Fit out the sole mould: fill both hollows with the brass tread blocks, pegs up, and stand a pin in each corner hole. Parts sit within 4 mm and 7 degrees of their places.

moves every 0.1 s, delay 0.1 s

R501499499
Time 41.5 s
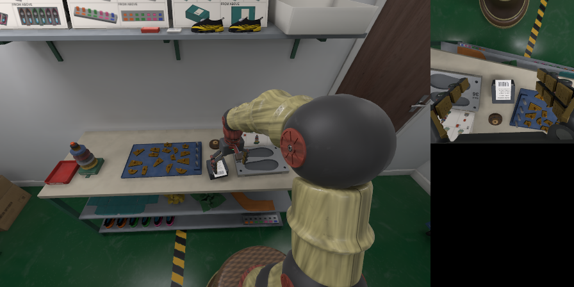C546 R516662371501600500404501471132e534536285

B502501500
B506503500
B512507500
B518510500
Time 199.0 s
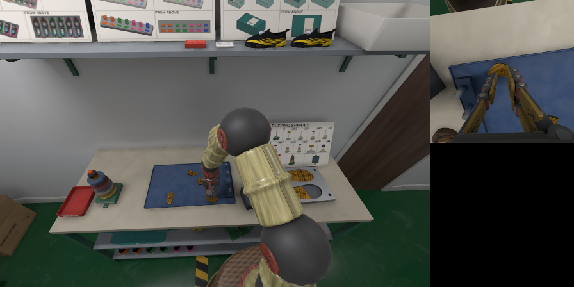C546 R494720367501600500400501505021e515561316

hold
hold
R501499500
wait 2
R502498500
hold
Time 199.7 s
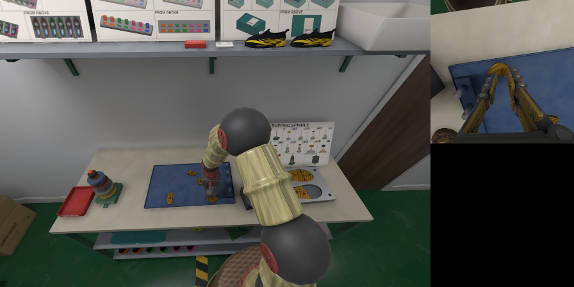C546 R494720367501600500400501505021e515561317

R501498500
R501503499
R501510499
R501515499
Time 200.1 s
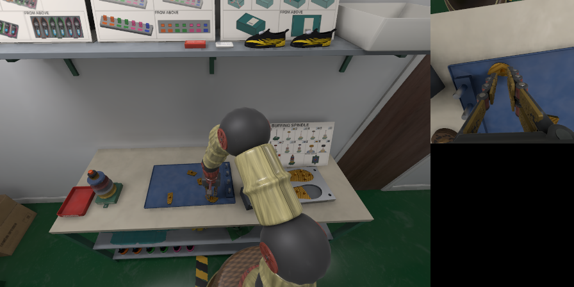C546 R494721368501600500400501505021e515562317

R501514499
R501510499500500501486
R501505499
hold
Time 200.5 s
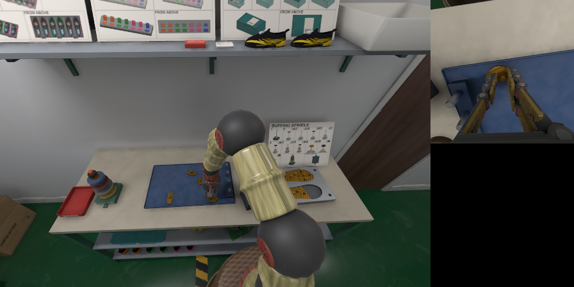C546 R495727367500600499400500505021e514565320

hold
R501498499
hold
R501495499
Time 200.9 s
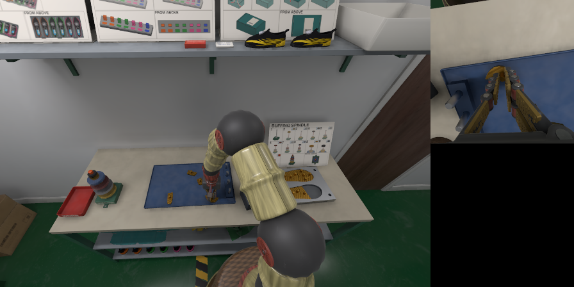C546 R494727367500600500400500505010e514566321

R501488500
R504477500500499500497
R511467500500497500497
R522461500500494500497
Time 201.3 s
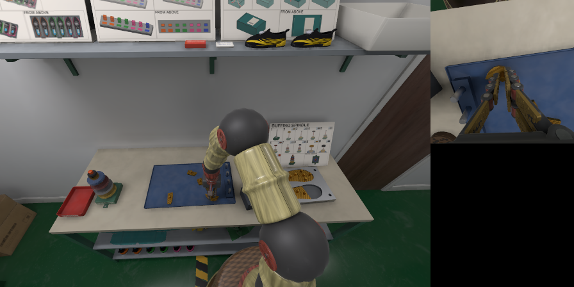C546 R495722367500600500400500504010e515563318

R534459502500491500497
R543463502500488500497
R548470503500486500497
R548480503500485499497
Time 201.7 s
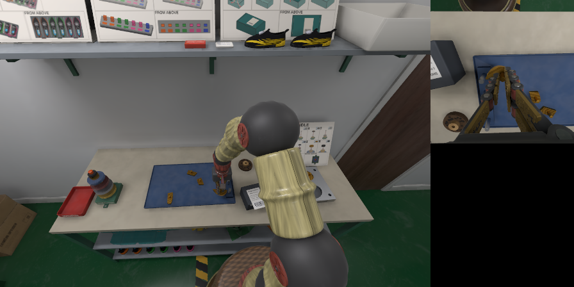C546 R509707368499600500401499490010e524553309

R548490503500485499497
R548497502500486499497
R548499502500486499500
R548499502500486499500
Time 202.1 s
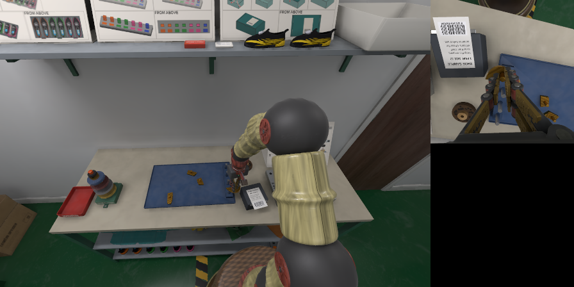C546 R528703369499600500405499470010e534550306

R548498502500485499500
R548499502500485499500
R548499502500486499500
R548499502500486499500
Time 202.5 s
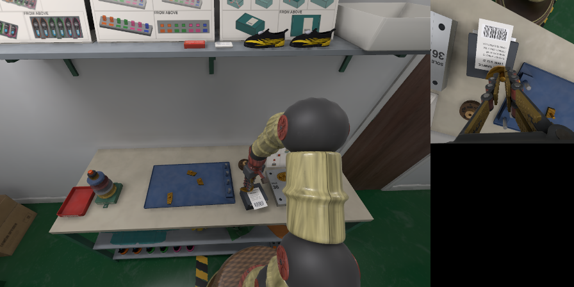C546 R547703370499600500413499451010e542550307

R547498503500486499500
R547498503500485499500
R547499503500485499500
R548499502500486499500
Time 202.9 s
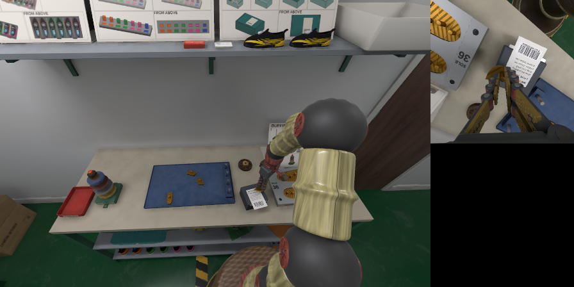C546 R566703372499600500425499434010e551551308

R547499502500486499500
R547498502501486499500
R547499502501485499500
R547498502501485499500
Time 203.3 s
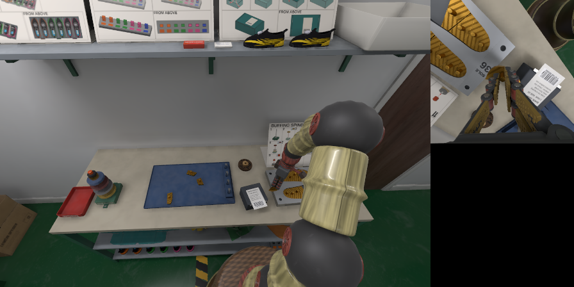C546 R585703373499600500439499421010e560553309

R547499502500486499500
R547498503500486499500
R547499503500486499500
R547498502500485499500
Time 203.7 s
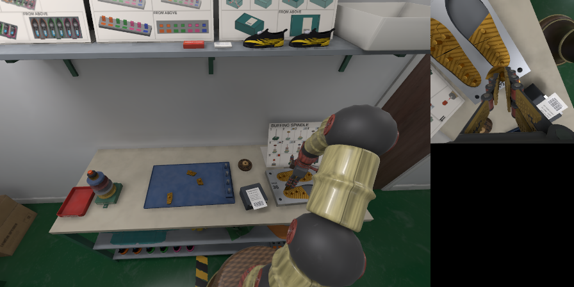C546 R604703374499600500457499410010e569557311

R546498502501485499500
R546498502501486499500
R546499502500486499500
R547504502500486499500
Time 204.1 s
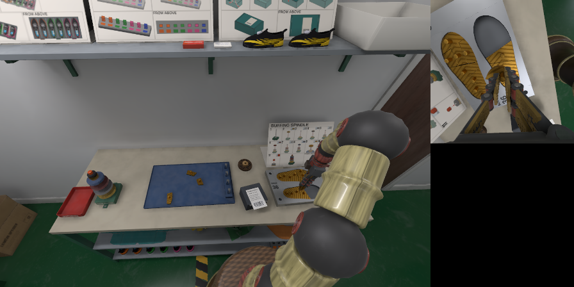C546 R623704375499600500476500403010e578561313

R547513502501486499500
R544520501501486499500
R540521501500486499500
R531516501500488499500
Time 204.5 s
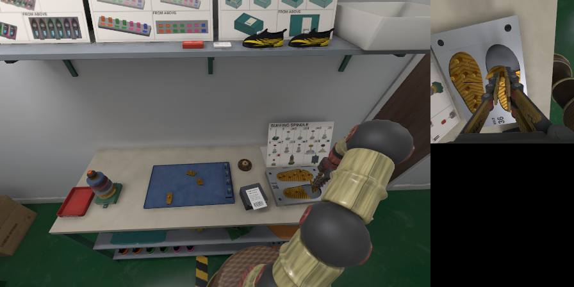C546 R642710376499600500496500400010e589569316

R520510501501491499500
R510503500501495498500
R503499499
hold
